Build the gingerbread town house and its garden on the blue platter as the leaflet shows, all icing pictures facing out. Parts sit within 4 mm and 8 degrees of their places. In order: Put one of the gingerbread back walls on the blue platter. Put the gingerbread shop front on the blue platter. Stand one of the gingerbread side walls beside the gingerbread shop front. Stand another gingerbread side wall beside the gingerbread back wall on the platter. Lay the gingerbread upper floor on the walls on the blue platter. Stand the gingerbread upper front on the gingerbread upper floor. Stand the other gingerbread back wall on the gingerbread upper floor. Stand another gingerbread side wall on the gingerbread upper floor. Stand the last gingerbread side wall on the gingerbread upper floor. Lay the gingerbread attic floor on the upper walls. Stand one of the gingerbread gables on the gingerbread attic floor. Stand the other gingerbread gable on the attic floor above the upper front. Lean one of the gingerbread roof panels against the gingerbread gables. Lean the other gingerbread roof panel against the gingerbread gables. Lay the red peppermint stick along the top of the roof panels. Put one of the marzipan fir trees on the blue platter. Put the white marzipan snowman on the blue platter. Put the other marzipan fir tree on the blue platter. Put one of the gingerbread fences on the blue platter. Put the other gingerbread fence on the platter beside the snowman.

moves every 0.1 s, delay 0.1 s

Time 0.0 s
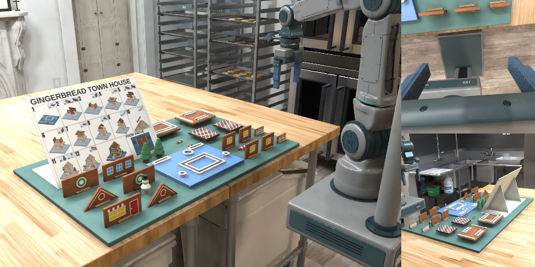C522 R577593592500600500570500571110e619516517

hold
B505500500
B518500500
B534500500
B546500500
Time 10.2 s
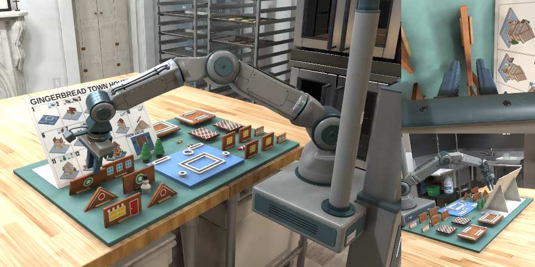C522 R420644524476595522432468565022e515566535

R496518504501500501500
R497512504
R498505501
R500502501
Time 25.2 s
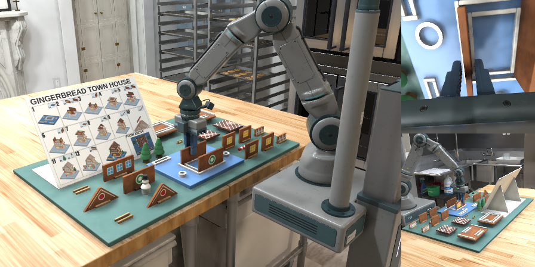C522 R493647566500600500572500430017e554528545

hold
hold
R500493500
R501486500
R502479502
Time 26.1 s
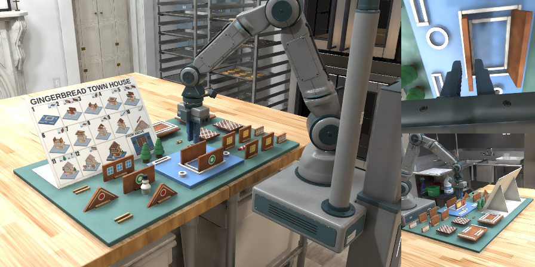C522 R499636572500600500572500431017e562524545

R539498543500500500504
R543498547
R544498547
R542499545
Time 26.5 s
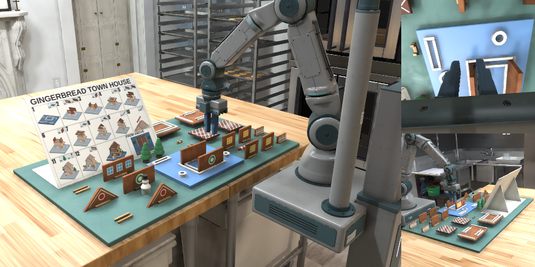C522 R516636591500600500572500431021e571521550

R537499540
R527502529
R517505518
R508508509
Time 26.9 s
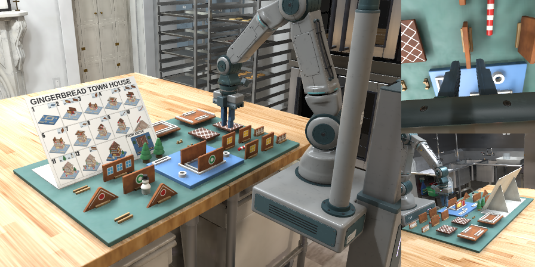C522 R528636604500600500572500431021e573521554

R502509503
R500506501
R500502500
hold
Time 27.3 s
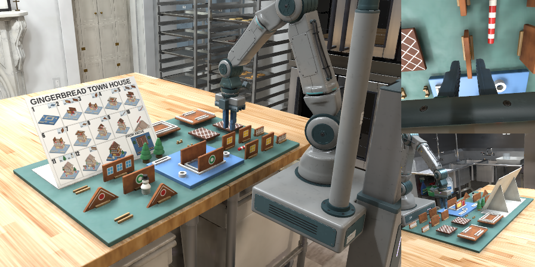C522 R529639605500600500572500431021e572522555

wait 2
R500503500
R500507500
R500511500
R500513500
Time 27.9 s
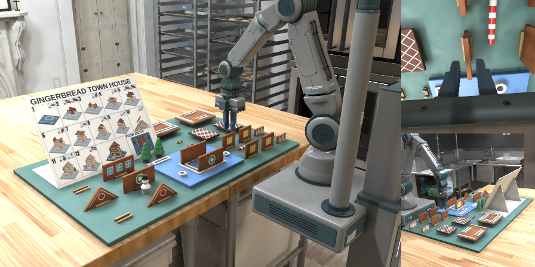C522 R529641605500600500572500431021e570523556

R500516500
R500518500
R500516500
R500510499
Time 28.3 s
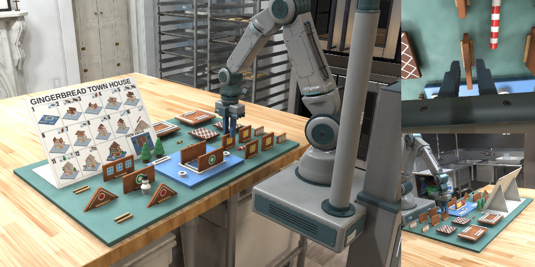C522 R529648605501600500572500430021e566525559

R500505499
hold
hold
R500500500500500500486
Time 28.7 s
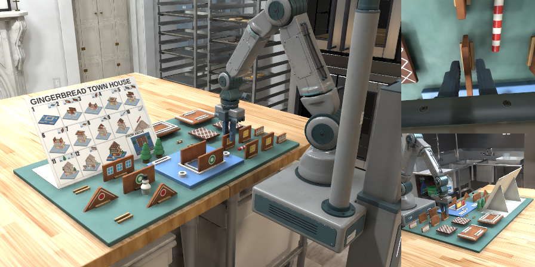C522 R529650605500600500572500431021e565525560

hold
hold
hold
hold
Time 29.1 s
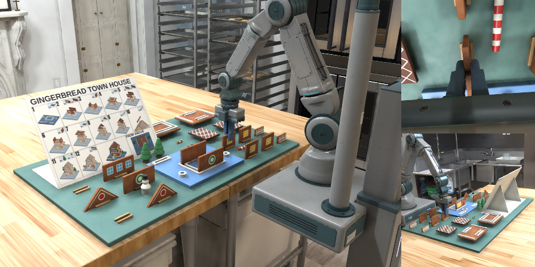C522 R529650605500600500572500431007e565525560

hold
R500493500
R500485500500498500500
R498474496500493500500
R495468490500486500500
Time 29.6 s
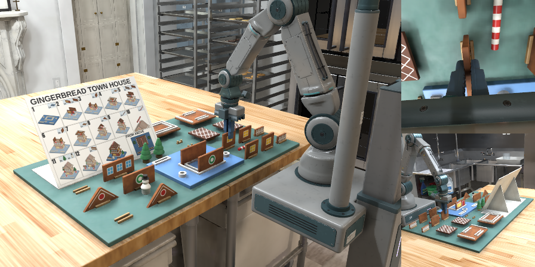C522 R529646605500600500574500432007e569523557

R491471481500475500500
R488479474500465500500
R485485470500459500500
R484487468500456500500
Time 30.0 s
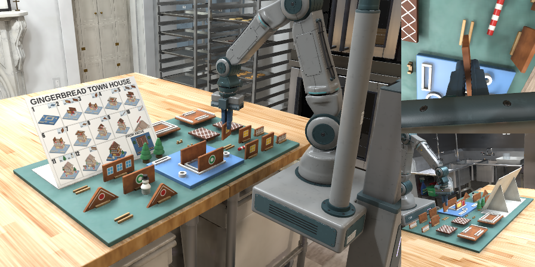C522 R524635596500600500595500468007e577520551

R485488467499455500500
R485488467499455500500
R484488468500456500500
R485489470500458500500
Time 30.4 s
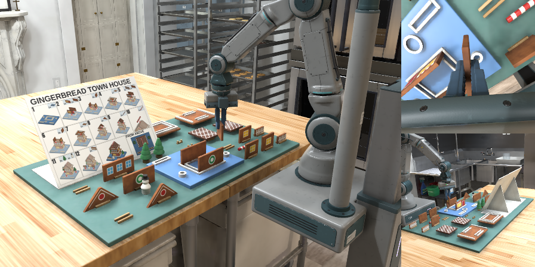C522 R518629582500600500594500534007e580518547

R488493476500467500500
R492498483500477500500
R496504491499488500500
R499507497499496500500
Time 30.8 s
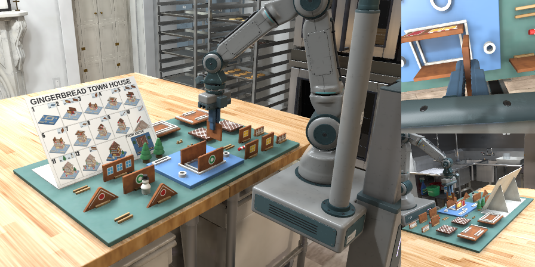C522 R513627572500600501570500571007e580518545

R500506500
R500502500500500500500
hold
hold
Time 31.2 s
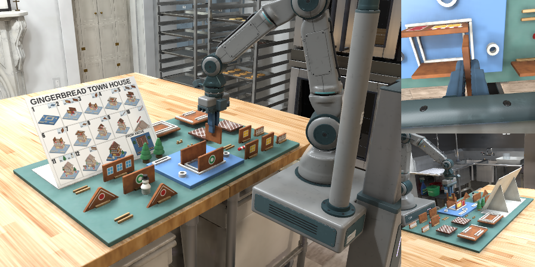C522 R513629572500600500569500572007e579519546

hold
R501503501
R501506501
R500506500
R500505500
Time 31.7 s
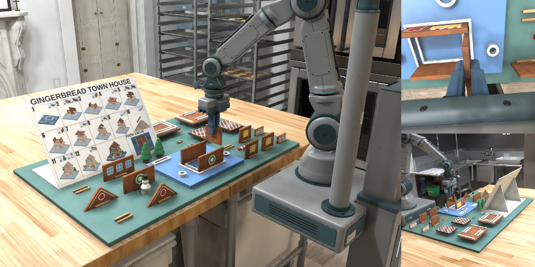C522 R513631572500600500569500572007e578519546

R500507500
R500511500
R500516500
R501520500
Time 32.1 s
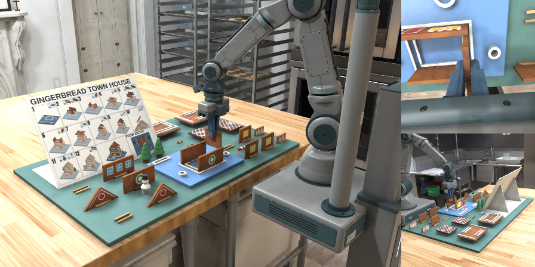C522 R513636572500600500569500572007e575520547

R501521500
R500519500
R500514500
R500509500
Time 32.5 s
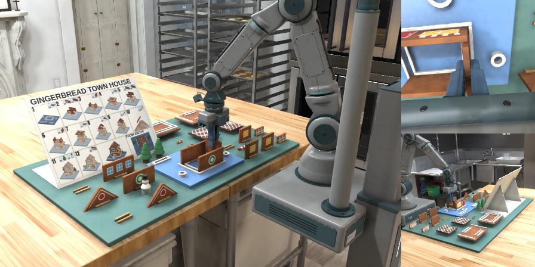C522 R513644572500600500569500572007e570521549

R500507500
R500507500
hold
R500501500
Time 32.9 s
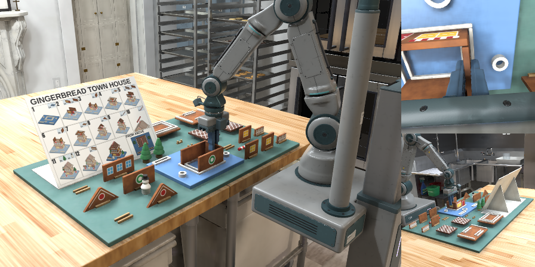C522 R513646572500600500569500572007e568522550

hold
hold
R500500500500500500511
hold
hold
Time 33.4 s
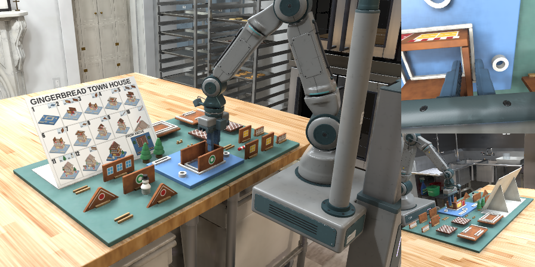C522 R513646572500600500569500572018e568522550

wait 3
R500494500
R500486500
R502474501500498500500
R504466501500495499500
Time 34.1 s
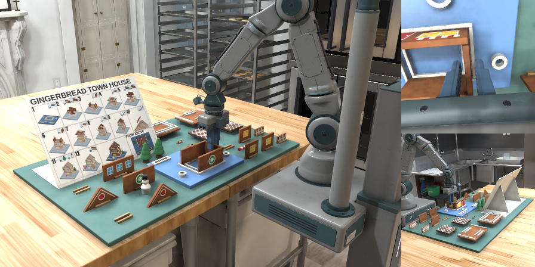C522 R513642572500600500569500573018e572521549

R511471503498487497500
R517481505497478495500
R525493508496468493500
R532501510496461491504
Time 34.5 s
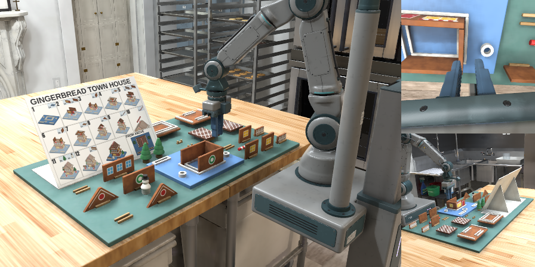C522 R519631574505600498549499587018e579519547

R535504512497458490500
R535504513499457489500
R535505514501457489500
R534504514503457489500
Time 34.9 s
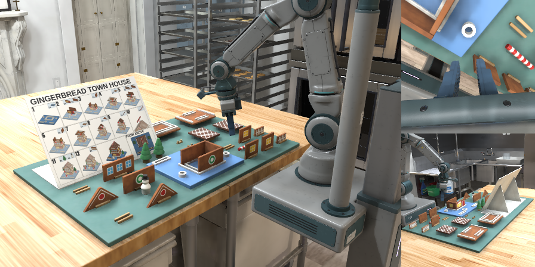C522 R534633579521598503488500599022e582518547

R531504514504459490500
R527504513505463492500
R520505510504473494500
R513507506503483496500
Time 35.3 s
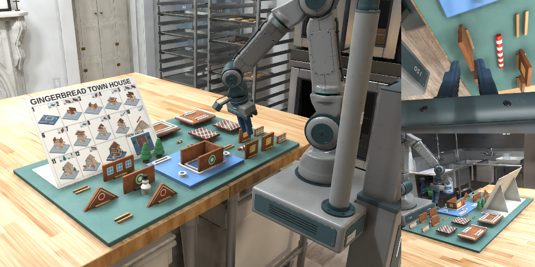C522 R547635585526594522436500577022e586517544

R506509503502492498500
R501509501501497500500
R500506500
hold
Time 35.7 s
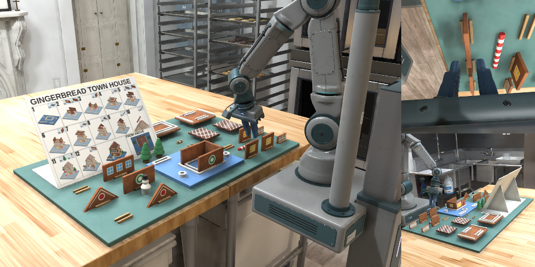C522 R549639586526593527427500569022e585517545

R500501500
hold
hold
hold
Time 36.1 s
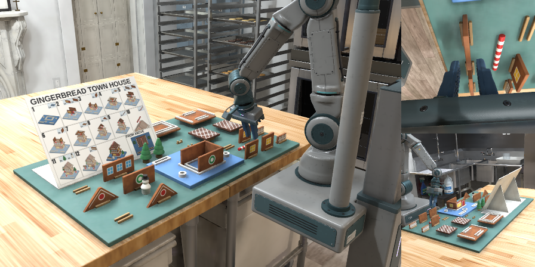C522 R549639586525593527428499569022e585517545

R500502500
R500506500
R500510500
R500513500
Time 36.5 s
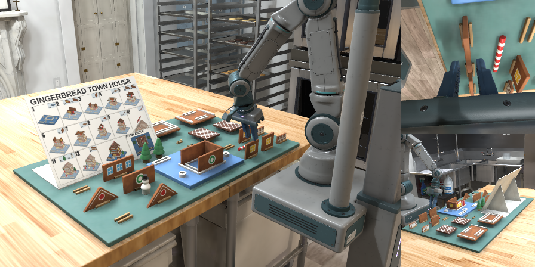C522 R549642586526593527428500569022e583518546

R500516500
R500518500
R500515500
R500511500
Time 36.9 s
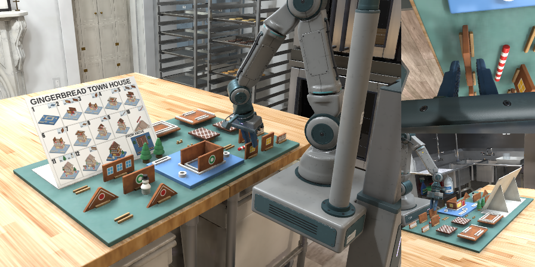C522 R549649586526593527428500569022e576520550

hold
R500502500
hold
R500500500500500500486
hold
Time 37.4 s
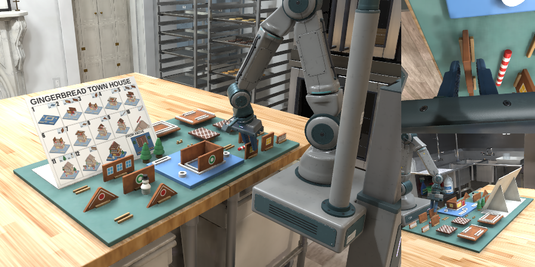C522 R549650586525593527428499569014e575520551

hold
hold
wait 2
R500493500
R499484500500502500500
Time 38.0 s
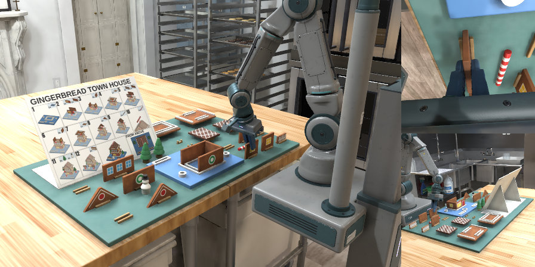C522 R549650586526593527428500569008e576520550

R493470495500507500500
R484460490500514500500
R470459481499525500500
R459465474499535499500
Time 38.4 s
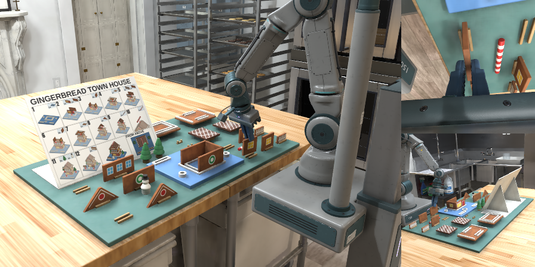C522 R542634581530593521444499583007e582518545

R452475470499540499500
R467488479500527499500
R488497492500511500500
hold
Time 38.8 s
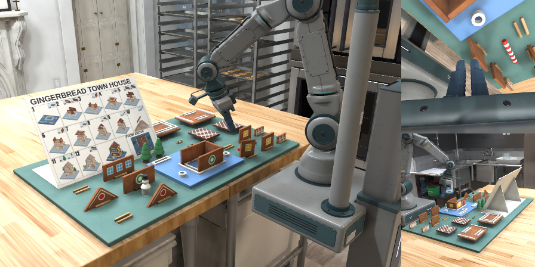C522 R528627573537593508479500598007e574520548

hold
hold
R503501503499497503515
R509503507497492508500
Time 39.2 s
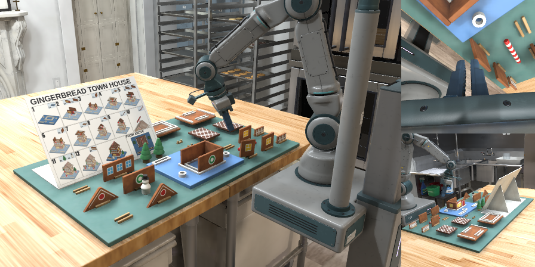C522 R529627573536593508479500598007e576520547

R517506512493486515500
R522508517489480520500
R524508518486478521500
R524507516486479519500
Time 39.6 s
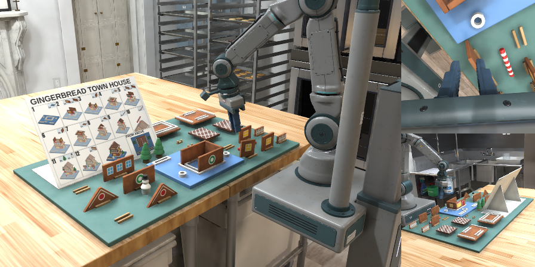C522 R536630579512599501457504590022e590517544

R519508513488483516500
R514509509491487511500
R508510506495492506500
R503510502498496502500
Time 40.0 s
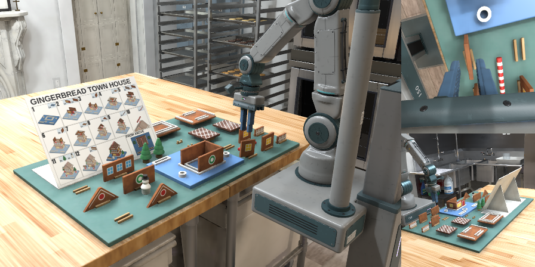C522 R544634584493599485436507577022e592517545

R501507500
R500504500
hold
hold
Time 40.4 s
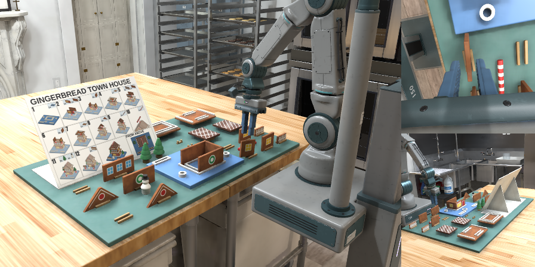C522 R544636584493598484435507575022e590517547

hold
R500506499
R501514499
R501521499
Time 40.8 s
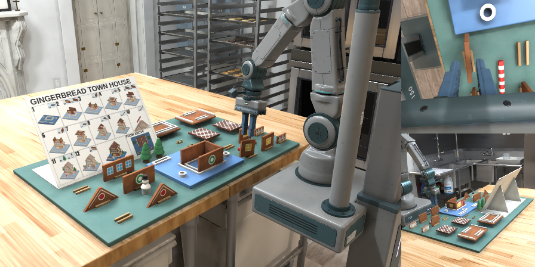C522 R544639584493598484435507575022e588517549

R501523498
R501518498
R501512499
R501506500
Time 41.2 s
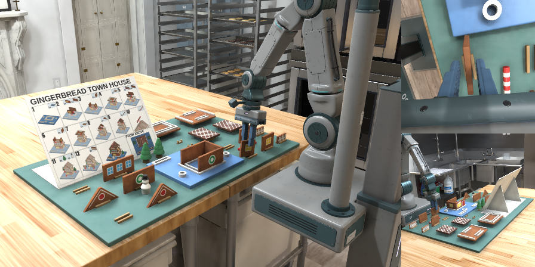C522 R544647583493598484435507575022e583519553

hold
hold
R500500500500500500486
hold
